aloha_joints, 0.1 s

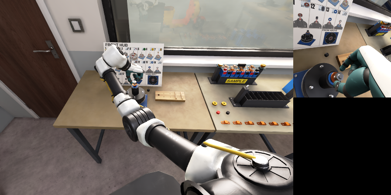R joints 53 -10 57 -43 -102 72, 616 -240 180, -1 2 -100, 23 -97 -2, 13, tips 15 26 124, 15 67 125, 6 43 70, -10 41 64, -21 39 58. Torso joints 400. Base. Head -27 46. Camera 70 -39 653, 61 -31 -73, -45 -89 0
[0.931, -0.170, 0.996, -0.747, -1.776, 1.258, 0.14, 0.015, 0.026, 0.124, 0.015, 0.067, 0.125, 0.006, 0.043, 0.070, -0.010, 0.041, 0.064, -0.021, 0.039, 0.058, 0.400, 0.000, 0.000, 0.000, -0.472, 0.804]

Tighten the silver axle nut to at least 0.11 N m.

[0.806, -0.145, 1.269, -0.602, -1.643, 0.776, 0.15, 0.015, 0.027, 0.124, 0.014, 0.067, 0.125, 0.006, 0.042, 0.073, -0.010, 0.040, 0.065, -0.021, 0.039, 0.059, 0.400, 0.000, 0.000, 0.000, -0.472, 0.804]
